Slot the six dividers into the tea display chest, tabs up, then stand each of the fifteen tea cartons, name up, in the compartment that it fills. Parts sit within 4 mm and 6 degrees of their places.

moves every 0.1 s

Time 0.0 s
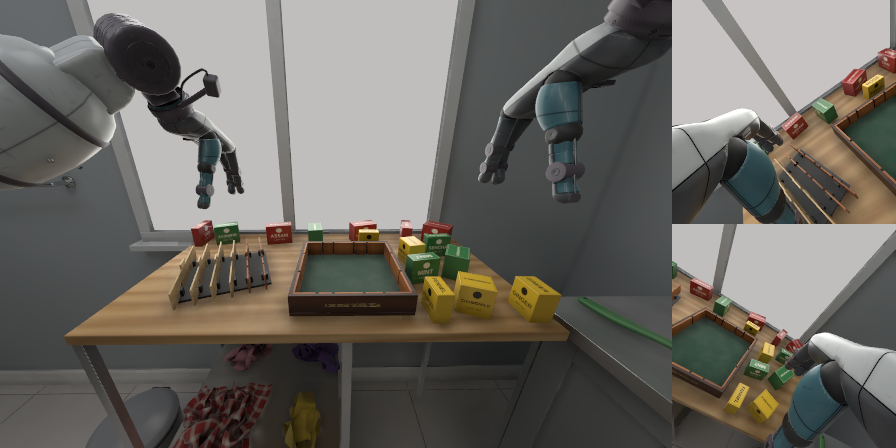C520 R567513331500600500504500600119t521486652i530630654m506630655e640468216 L436529373500600499496499400119t522514652i530370654m506370654e356532286 E502520

hold
R500498500 L500498500
R500493499e500493499 L500492499e505504506
R500486499e499486497 L500485499e508504509
R500480499e498480497 L500481499e509499509
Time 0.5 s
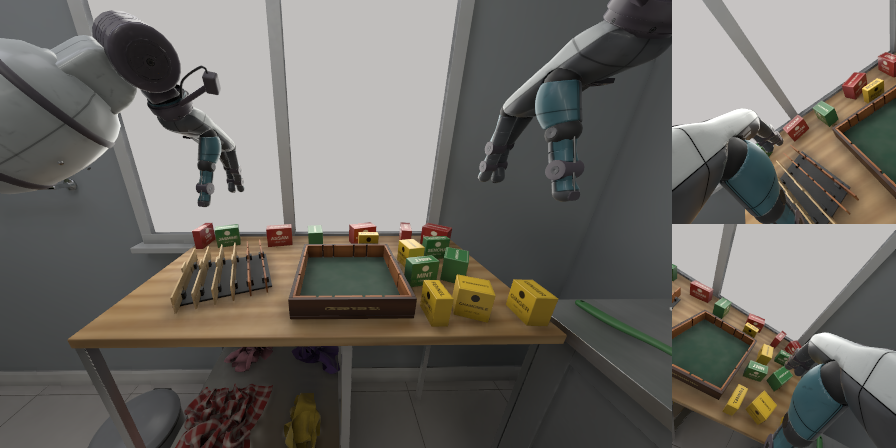C520 R567513331500600500504500600119t521486652i530630654m506630655e640469216 L436528373501600500496500400119t522514652i530370654m506370654e358537289 E502520

R500476499e497478497 L500477499e510494508
R499473499501500500500e497477497 L501473499e511490508
R500476500e498478497 L500476500e508488506
R500479500e498478498 L500479500e506487504
R500478500e498478498 L500478500e506486503
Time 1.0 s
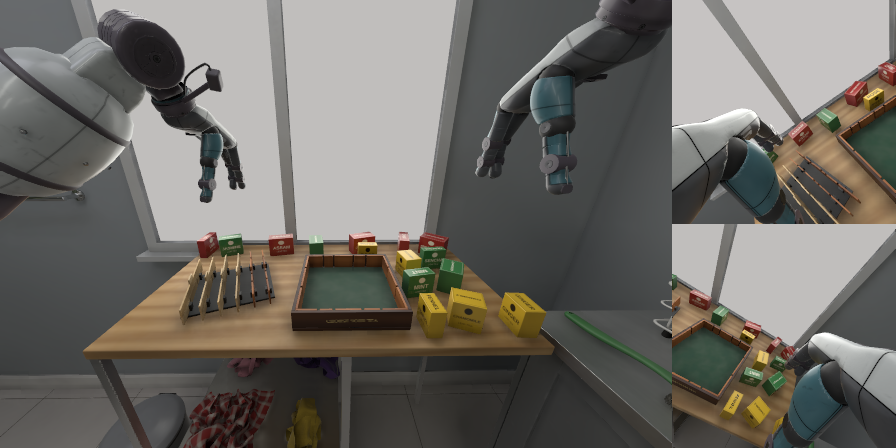C520 R567511334500600501504499600119t521486652i530630654m506630655e639468218 L436526376501600500496500400119t522514652i530370654m506370654e363543296 E502520

R500477500e498478498 L500477501501500500500e507486503
R500478500e498478498 L501478500e506485503
R500480500e498478498 L500481500e505485502
R500479500e498478498 L500478500e506484503
R500479500e498478498 L500478500e506484503
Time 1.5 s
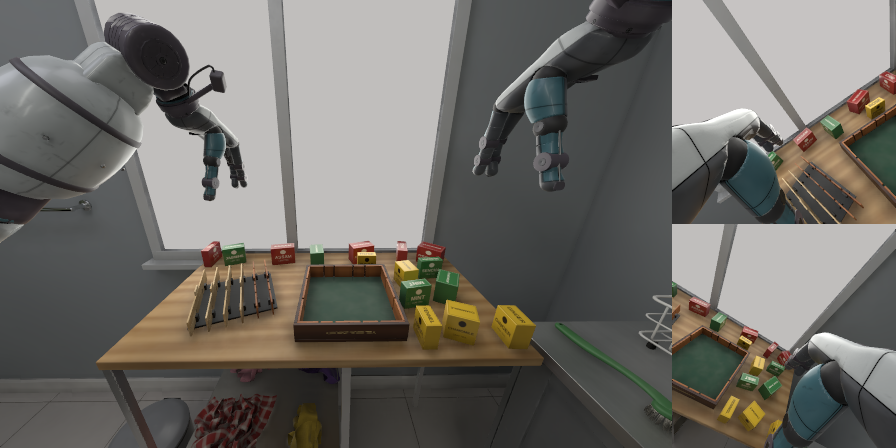C520 R567511337500600501504499600119t521486652i530630654m506630655e638468219 L437525379501600500496501400119t522514652i530370654m506370654e366547300 E502520

R500480500e498478498 L500479500e506484502
R500480500e498477498 L500481500e506485502
R500478500e497476498 L500478500e507485502
R500479501e497476498 L500479500e508485503
R500482501e498477499 L500483501e508488502
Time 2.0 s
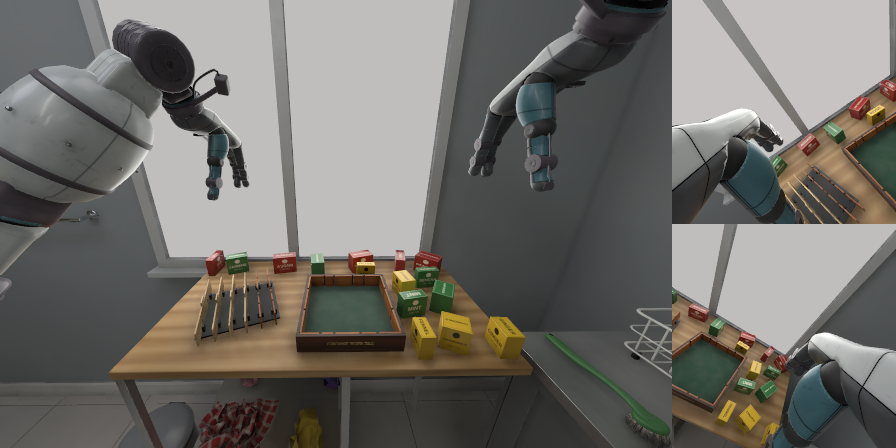C520 R567512340500600501504499600119t521486652i530630654m506630655e636468222 L437527382501600501496501400119t522514652i530370654m506370654e370551304 E502520

R501488501e499478500 L500489501e506490500
R501494502499500500500e499486501 L500496502499500500500e506497502
R500500502 L500501501e507503504
R500502501
hold
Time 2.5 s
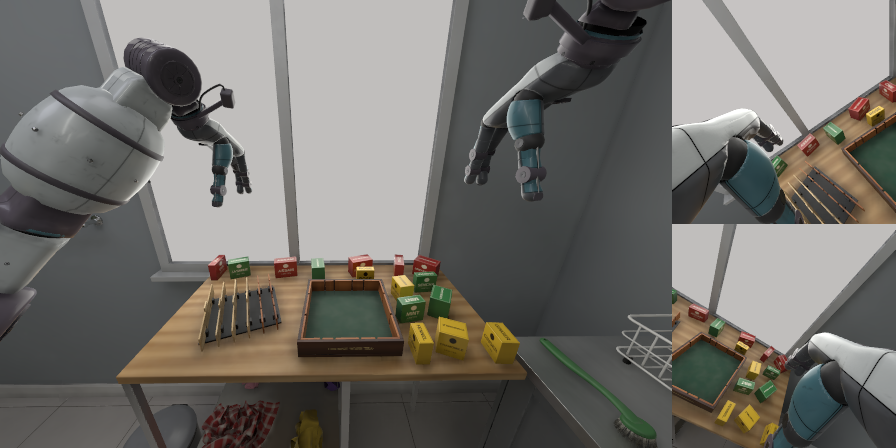C520 R567516342500600500504500600119t521486652i530630654m506630655e636467224 L437531384501600499496499400119t522514652i530370654m506370654e372556306 E502520

hold
L500498499
B502498500
B509493502
B520485505
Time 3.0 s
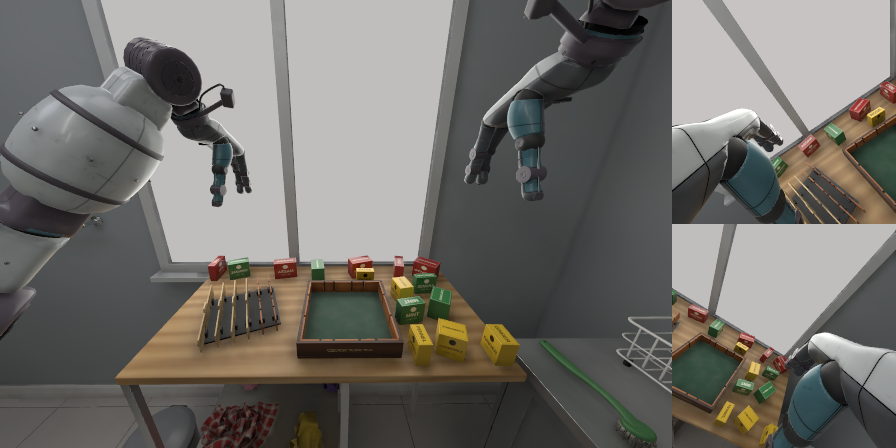C520 R567515342500600501504499600119t521486652i530630654m506630655e636467224 L437530385501600500496500400119t522514652i530370654m506370654e373556307 E502520

B530477507
L505503507499500501500 B537472508
B541469509
L502500502 B541469510
B537472509
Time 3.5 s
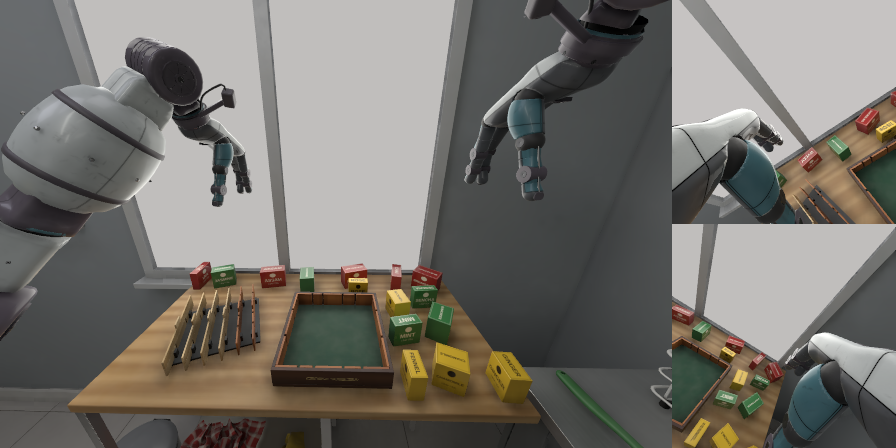C520 R567516342499600500504500600119t521486652i530630654m506630655e633467221 L437531384500600499496499400119t522514652i530370654m506370654e370555304 E502520

B529477507
B520485505
B509493503
hold
hold
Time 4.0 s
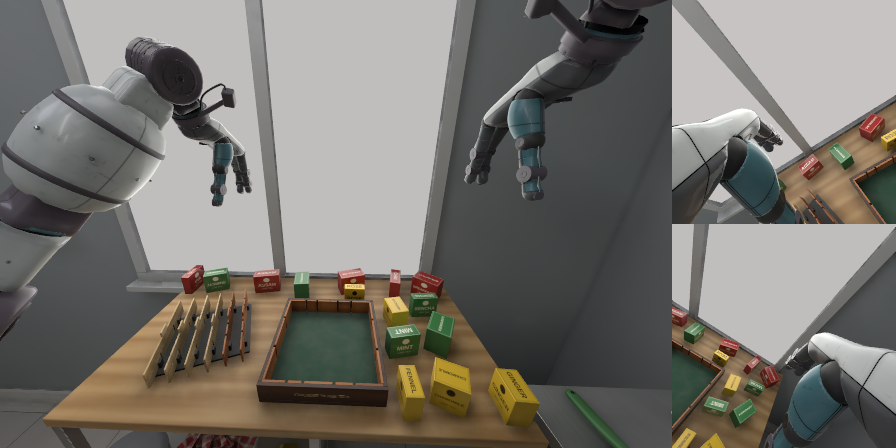C520 R567515342499600500504500600119t521486652i530630654m506630655e636467224 L437531384500600499496499400119t522514652i530370654m506370654e372555307 E502520

hold
hold
hold
hold
hold
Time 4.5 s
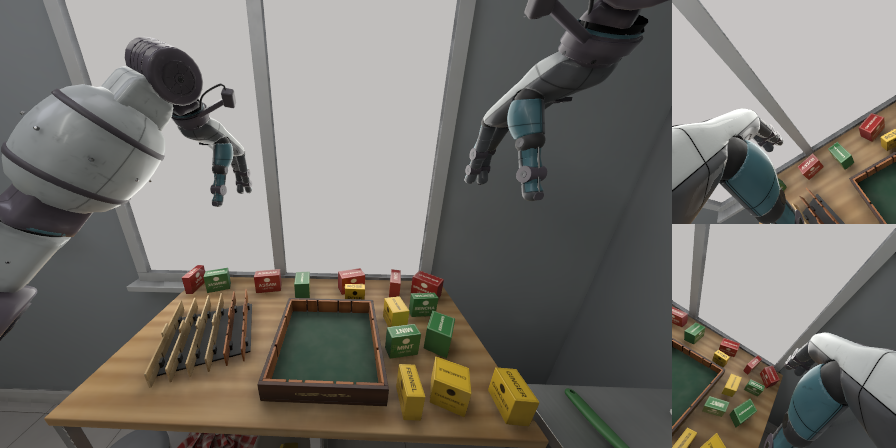C520 R567515342500600500504500600119t521486652i530630654m506630655e635467223 L437531384500600499496499400119t522514652i530370654m506370654e372555306 E502520

hold
Lt500499500i500501500m500501500e497497498
L500499500500502500500t500496501i500504501m500504500e493493495
L498500502501511500500t500493501i500507501m500508500e485490488
L496501502501521500500t500491501i500509501m500510500e480490483
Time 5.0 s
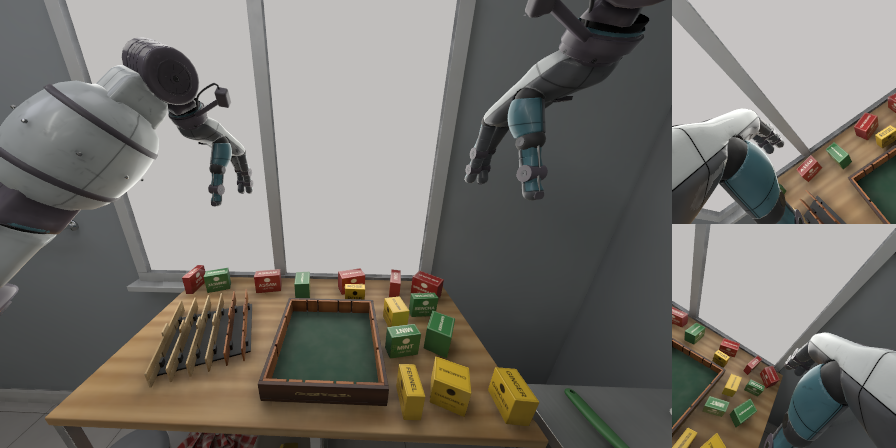C520 R567515342500600500504500600119t521486652i530630654m506630655e635467224 L436531385500600500485500401111t522508653i530377655m506376654e369553304 E502520

L493501501501527499500t500490500i500510500m500511500e483497485
L493504501501531498500t500490500i500510500m500511500e489507490
L493515502502532498500t499489500i500510500m500510500
L494527503502532498500t499489500i500510500m500510500
L494540503501532498500t500489500i500510500m500510500
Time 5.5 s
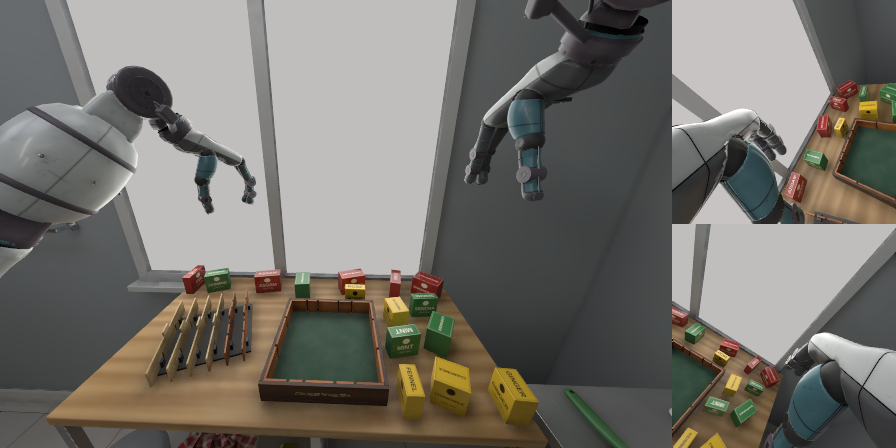C520 R567515342500600500504500600119t521486652i530630654m506630655e636467224 L433538386502600503435503424077t521491653i530394655m506393654e363557299 E502520

L493547502500532498500t500489500i500510500m500511500
L493550502500531498500t500490500i500510500m500511500
R500500500 L494551502500529498500t500491500i500511500m500511500
L496551502500523498500t500491500i500511500m500511500
L498551501500516499500t500491500i500511500m500511500
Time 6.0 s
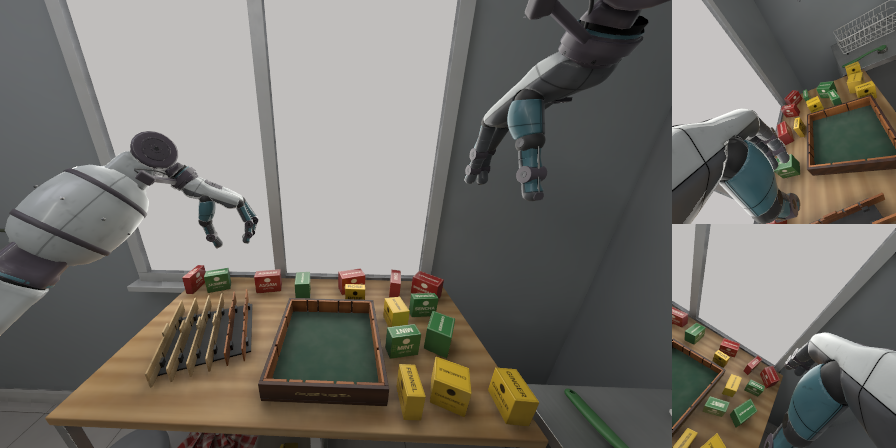C520 R567515342500600500504500600119t521486652i530630654m506630655e636467224 L430565386507600502407507464044t521476653i530411655m506411655e363573296 E502520

L498550500499509499500t500491500i500506500m500505500
L499549500t500491500i500506500m500505500e494520487
L499549500t500499499i500504499m500502499e496524487
L500549499t501492498i500510498m500506499e498527487
L501551500t500499500i500501500m500502500
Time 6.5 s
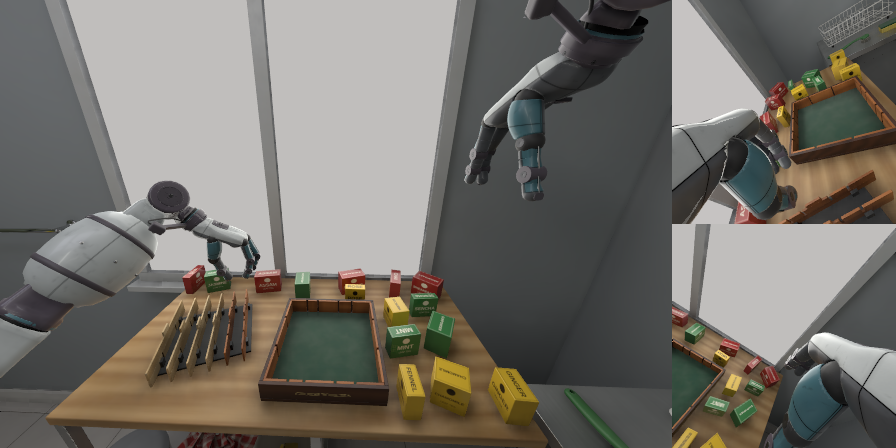C520 R567515342500600500504500600119t521486652i530630654m506630655e636467224 L430591386507600501405507469024t522465652i530423654m506419654e362586290 E502520

L500549500t500497500i500501500m500500501
L500547500t501491498i500504498m500502499
L500542499t500500501i500498500m500499500
L500529499i500496501m500499500
L500516500m500499501
